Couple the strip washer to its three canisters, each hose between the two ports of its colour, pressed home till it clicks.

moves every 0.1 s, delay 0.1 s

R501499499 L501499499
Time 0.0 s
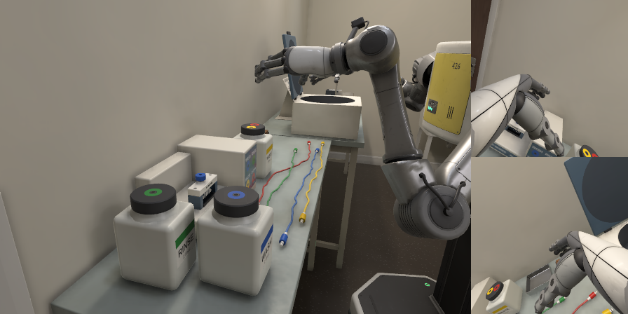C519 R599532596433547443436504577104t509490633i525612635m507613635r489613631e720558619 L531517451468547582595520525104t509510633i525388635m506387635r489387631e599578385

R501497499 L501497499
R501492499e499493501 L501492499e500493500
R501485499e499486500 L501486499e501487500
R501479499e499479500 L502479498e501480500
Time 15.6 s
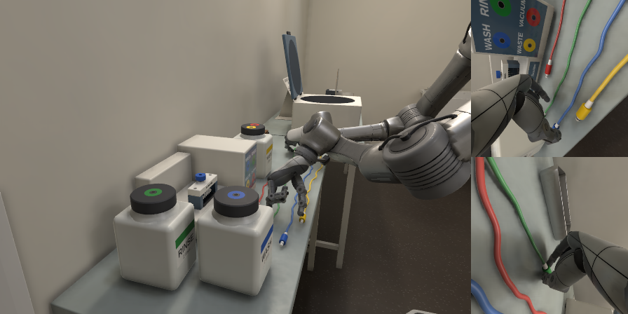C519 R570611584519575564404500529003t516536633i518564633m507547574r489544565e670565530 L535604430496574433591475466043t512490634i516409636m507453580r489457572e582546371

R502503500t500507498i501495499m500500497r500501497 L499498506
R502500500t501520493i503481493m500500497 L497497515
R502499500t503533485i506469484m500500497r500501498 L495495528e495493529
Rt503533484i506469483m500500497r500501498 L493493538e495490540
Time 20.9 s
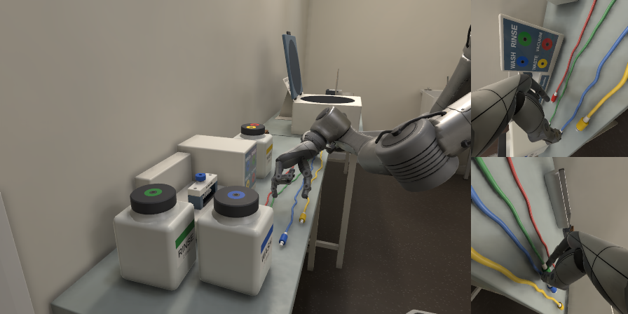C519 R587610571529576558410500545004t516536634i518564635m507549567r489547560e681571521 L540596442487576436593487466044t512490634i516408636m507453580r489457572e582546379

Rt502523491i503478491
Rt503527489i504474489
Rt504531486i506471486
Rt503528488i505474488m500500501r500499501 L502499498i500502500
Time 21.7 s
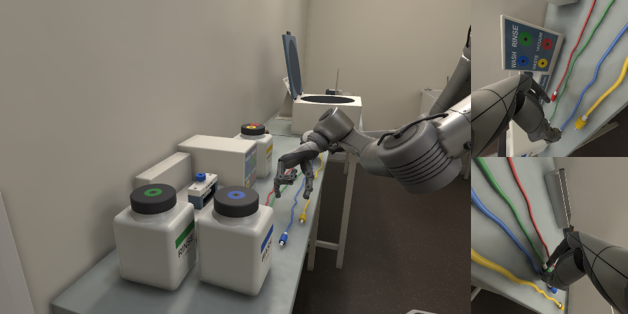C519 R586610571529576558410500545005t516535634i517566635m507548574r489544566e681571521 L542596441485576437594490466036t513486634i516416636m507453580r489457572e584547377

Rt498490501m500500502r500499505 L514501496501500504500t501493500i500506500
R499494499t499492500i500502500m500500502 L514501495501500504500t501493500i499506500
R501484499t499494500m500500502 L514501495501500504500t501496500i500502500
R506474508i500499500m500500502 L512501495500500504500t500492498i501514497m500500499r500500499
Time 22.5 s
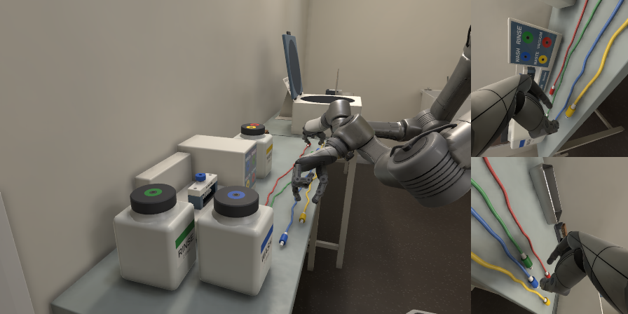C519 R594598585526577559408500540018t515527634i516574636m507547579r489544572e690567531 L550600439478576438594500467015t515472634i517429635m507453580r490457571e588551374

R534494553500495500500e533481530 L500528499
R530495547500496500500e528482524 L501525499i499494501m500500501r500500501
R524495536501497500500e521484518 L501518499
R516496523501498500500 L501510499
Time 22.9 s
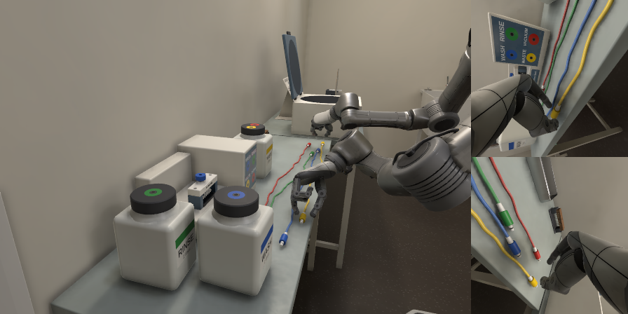C519 R607596605523577560406501534017t515528634i517574636m507547580r489544572e702559542 L550611439478575438594500467016t515472634i516427635m507453580r489457572e591554375

R508498510 L500504499
R503499503
R500499500500500500500
Li501498501
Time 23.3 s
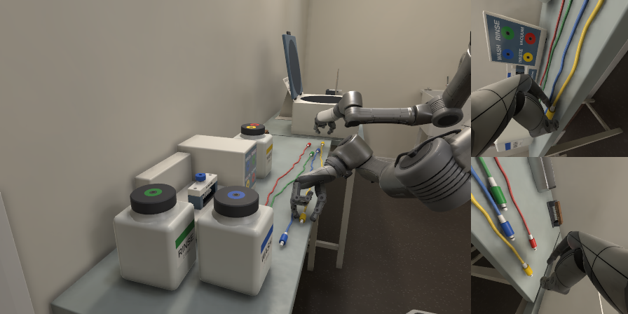C519 R609596608522576561406500534017t515528634i517574636m507547580r489544572e704558543 L550611439478575438594501467016t515472634i516428635m507453580r489457572e591554376

hold
hold
R500510500 Li501497501
R500523502
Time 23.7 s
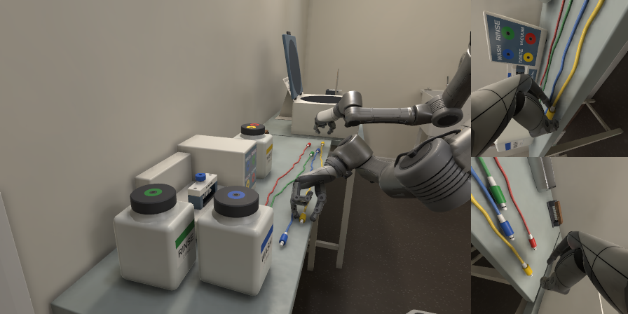C519 R609597609522576561406500534017t515528634i517574636m507547580r489544572e704558543 L550611439477575438594501467016t515472634i516428635m507453580r489457572e591554376

R500531502 Li501496501
R500531501500500501500
R500524500
R500514499
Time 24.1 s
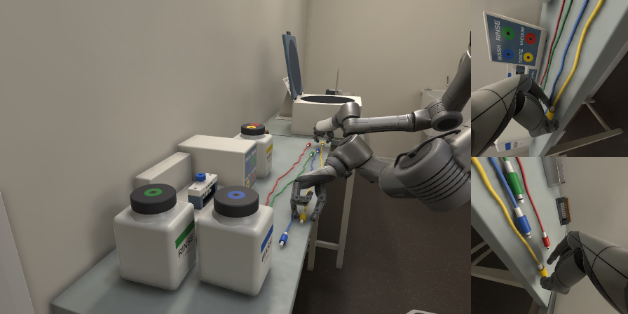C519 R609610610522577560406500534017t515528634i517574636m507547580r489544572e701561539 L550611439477575438594501467016t515472634i516428635m507453580r489457572e591554376

R500506499 Li501495501
R501504499
hold
hold
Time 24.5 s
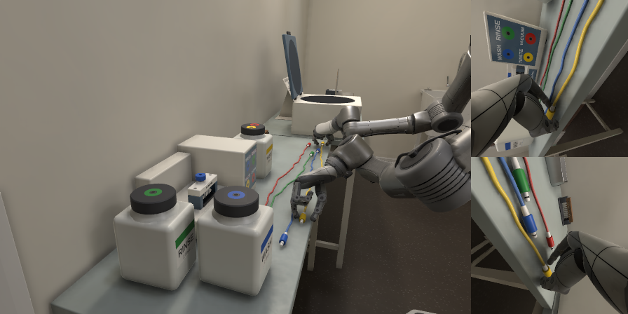C519 R608611610521576561406499534017t515527634i516573635m507547580r489544572e701562538 L550611439477576438594501467016t515472634i516427635m507453580r489457572e591554376

R501501499t500503500i500496500 L500501498t501497500i501501501
R501499498t501504500i501495500 L500499498t501496500i501504500
Ri501494500 Lt501496500
R501499498t501504500i501493500 Lt500496500i500506500
Ri501493499
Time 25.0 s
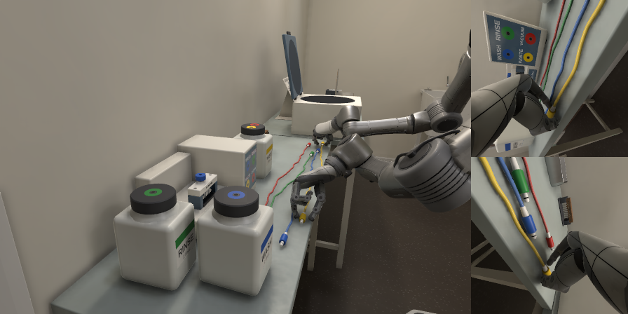C519 R608611609521577561406499534010t516532634i516569636m507547580r489544572e701562538 L550611439478576438594501467010t515468634i516430636m507453580r489457572e591554375

Rt500503500i501492499 Lt501496500i501506500
Rt501503500i501493499 Lt501496500i501508499
Rt501503500i501495500 Li501508499
Rt500499500i500499500 Lt501496500i501508499
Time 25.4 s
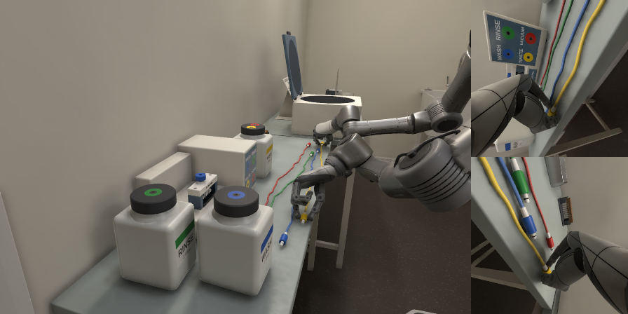C519 R608610609521577561406500534006t516534634i517565636m507547580r489544572e701562538 L550610439478576438594501467005t516465634i517434636m507453580r489457572e591554375

Rt501514495i503485494m500500498r500500498 Lt500494498i501509497r500500499
Rt503529488i506471486m500500496r500500497 L501500498t502478492i504524490m500500497r500500497
R502499499t505539481i508462478r500500497 Lt504465483i507536481
Rt505538482m500500497r500500497 Lt505460479i508538478m500500496r500500497
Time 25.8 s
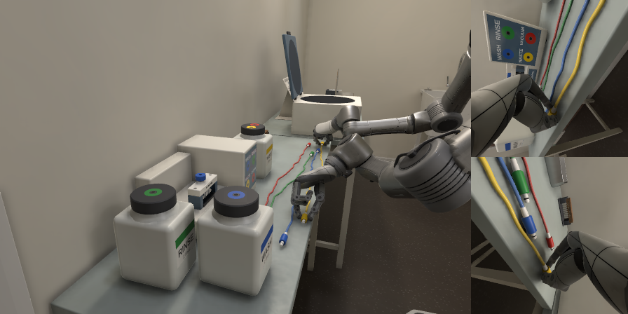C519 R608611609521577561406500534002t516536633i517563635m507548577r489544569e701562538 L550611439478576438594501467002t516463634i517437635m507453578r489457569e591554375

Rt505537482m500500497r500500497 Lt505461480i508538478m500500497r500500497
R501498499t504537482m500500497r500500497 L500499499t505462481i508539478m500500497r500500497
R500492497t504537482m500500497r500501497 L501494500t504462481m500500497r500500497
R499482495t504534484i507465481m500500497r500501497 L501487501t505462481m500500497r500499497
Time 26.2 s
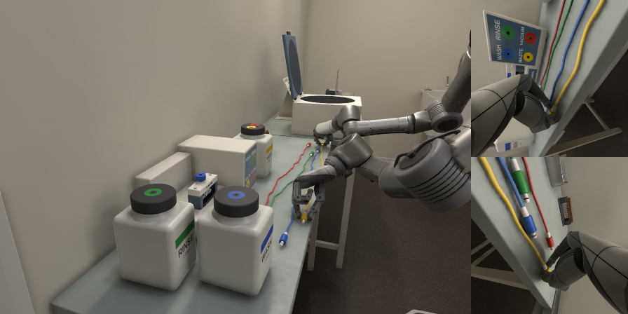C519 R608610609522577560406500534002t516537633i517563635m507548574r489544565e702562538 L550610439478576438594500467002t516462634i517436635m507453574r489457566e591554375

R493465487498501502500t502527489i505472487m500500497r500501497 L500476505500504499500t503468485i506533483m500500497r500499497e489490500
R487452478495502505500t501519493i503480492m500500497r500501497 L499468508499509499500t502476491i504526489m500500497r500499497
R480447470492504507500t501518493m500500497r500501497 L497473509497514499500t502481493i504521492m500500497r500499497
R476450467490505509500t502523492i505476490m500500497 L494483509496518498500t502482494i502519493m500500497
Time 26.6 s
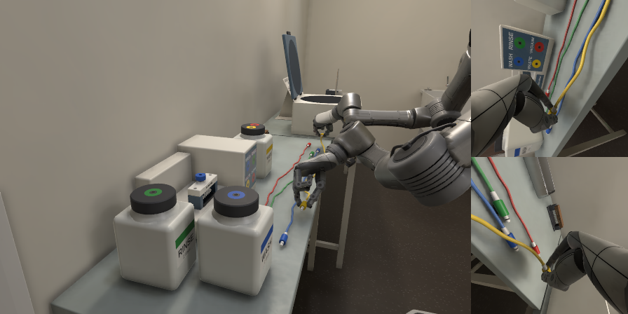C519 R603593601518581555407496536003t516536633i517563635m507548570r489545561e701560540 L550599442472575440590499456002t516463634i521436636m507453571r489455562e585549374

R474452465488506509500t503527489i506472487m500501498r500501499e473502501 L493489508496519498500t502482494m500499497r500499498
R473453464488506510500t503531487i506469485 L493490509497520498500t502480493i499522491r500498499
R473455463488506510500t504535484i507467482 L493490508497519498500t503475490i502525489
R472459461487506511500t505538481i508464479 L493490508497519498500t503479492i504521492e484480490
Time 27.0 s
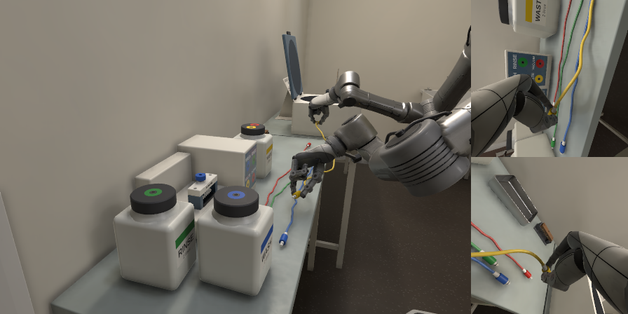C519 R592575586509591540411490545003t516536634i517562635m507549568r489546560e689562539 L546595447457572446574493433003t516463634i517437636m507452568r489453560e579543370

R470466458486507511500t505538481 L493490508497520498500t503475490i504524489
R467474455485507512500t505538481 L493490507497520498500t504472488i502529486
R466479453484507513500t503531486i506470484m500500499r500501499 L493490507497519497500t505468486i502533483
R466483452484507513500t502524491i504477490m500500498 L492491507497519497500t506464483i503536480
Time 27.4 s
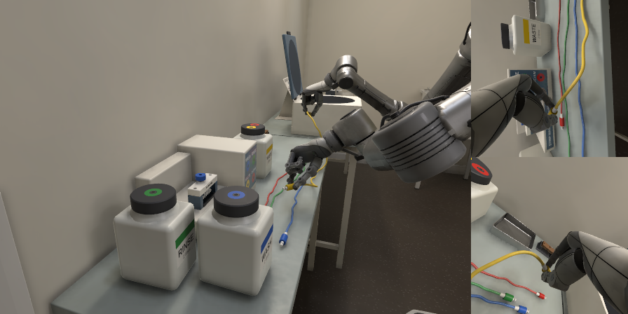C519 R575562565493598516420485558003t516536633i518562635m507549567r489547560e672565530 L541591451444571457549486414003t516463634i518437635m507452568r489453560e573534366

R466485452484507513500t501517494i503483493 L492492507497519498500t507461480i507538478
R466485452485507513500t501517494m499500500 L493492507497519498500t507460479e487477491
R467485453485508513500t502517494m500500501e469503466 L493493507497520498500t507461480i508537479e487476492
R466486452484508513500t502517494e476500477 L492495508497520498500t507461480e489477493
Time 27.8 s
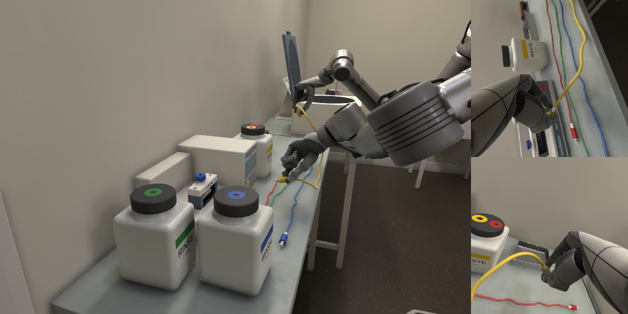C519 R562557547477597498428484568004t516536634i517563635m507549567r489547559e657568516 L538588455436571469525481405002t516463634i517437635m507452568r489453560e568525362

R466486452484507514500t502520493i503481492r500499501e483497490 L492496508497519498500t506461480
R467486454484507514500t503524491i504477490e487496496 L492496507497519497500t507461480
R466488459483508515500t503528489i505474488e489495500 L492496508497520497500t507461480
R465491468482509516500t504532487i505470485e492495504 L491495507497520498500t507461480
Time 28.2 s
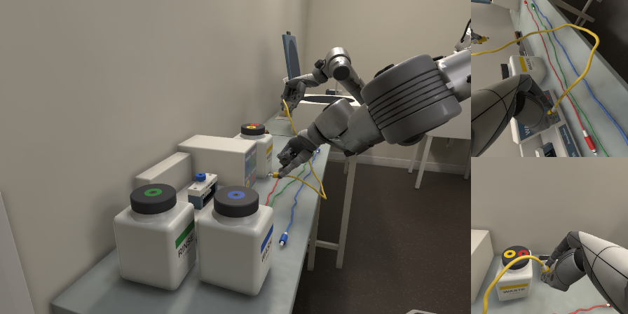C519 R544551526454586478441489580003t516536634i520562635m507549567r489546560e651566513 L534587460431571486494475403002t516463634i517437635m507452568r489453560e564516360

R468495486481509517500t505535484i503466481e496497503 L491496507497519498500t507461480
R471499503481508517500t505538481i506463479e498500496 L492496507497518497500t507461480
R478501510484507514500t506538481e501501499 L494496506497515498500t507461480
R486502510489505510500t505538481e502499505 L496497504498511499500t507461480
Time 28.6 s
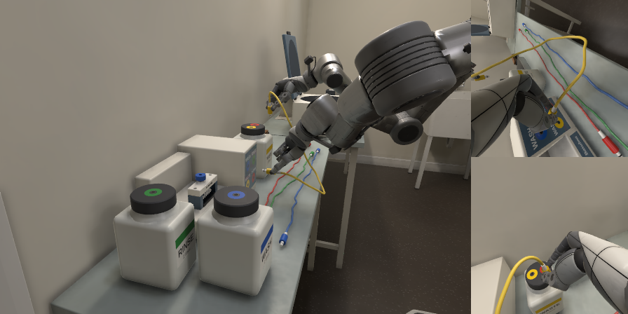C519 R532550525436569466451498587003t516537634i518562635m507549567r489546560e650566513 L530586463431573498472471408002t516463634i517437635m507452568r489453560e560506361

R494500507494503506500t505538481e502499506 L499498502499506499500t506464482i507535481
Rt505535483i507466481 Lt505471488i505528487m500499499r500500499
R501499501t504527488i505473487r500501499 Lt504479492i503521492m500499498
Rt503520493i503481492m500500499r500501498 Lt504482493i502518493m500499499
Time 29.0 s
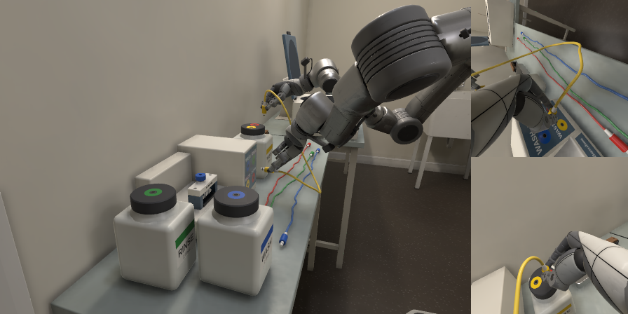C519 R530550526432564464453500588003t516536634i517562635m507549567r489547560e651566515 L530586464432573501467471410003t516463634i517436636m507451567r489453559e560504362

Rt503517494i503483493r500501499
Rt503517494 Lt504482494m500500501r500500501
Rt503518494i503483494m500500501r500500501 L501499500
hold
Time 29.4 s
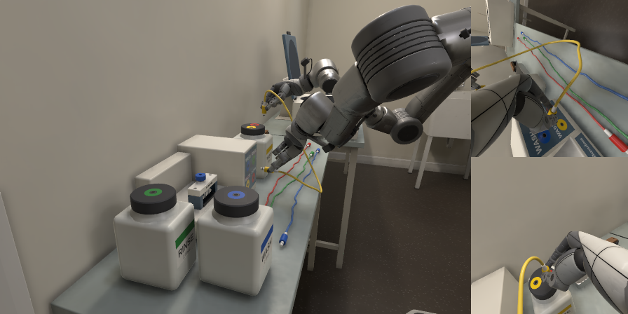C519 R530550527432564464453500589004t516536634i517562635m507549566r489547559e651566515 L530586464432573501467471410004t516463634i517436636m507451567r489453560e560504362

L501499500
L501499501
hold
hold
